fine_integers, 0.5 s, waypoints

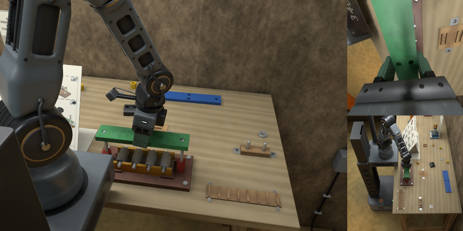R 266 -162 981, 0 17 -99, 100 0 0, 52. Base. Camera -349 -308 1522, 80 9 -60, 13 -99 3
26609,-16206,98064,-21357,-21319,-1878,5194,0,0,0

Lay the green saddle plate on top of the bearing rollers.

26582,-16262,97259,-21361,-21314,-1892,4219,-7,0,4
